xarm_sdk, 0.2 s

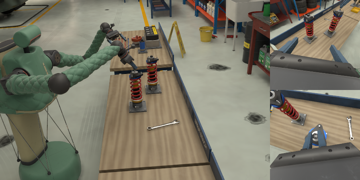R 835 113 1072, 42 39 -82, 69 -73 1, 18. L 587 526 1111, 74 -45 -50, -59 -79 -16, 110. Base. Camera 1389 -1640 1825, -27 85 -45, 96 27 -7
right.set_servo_cartesian([834.6, 113.1, 1072.1, 179.5, -34.9, 43.7])
right.set_gripper_position(141)
left.set_servo_cartesian([586.7, 526.0, 1111.0, -161.6, -58.5, -52.4])
left.set_gripper_position(850)
base.move(0.0, 0.0, 0.0)

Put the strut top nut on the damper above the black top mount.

right.set_servo_cartesian([835.4, 113.0, 1066.4, 179.5, -34.9, 43.7])
right.set_gripper_position(98)
left.set_servo_cartesian([586.9, 526.0, 1110.9, -161.6, -58.5, -52.4])
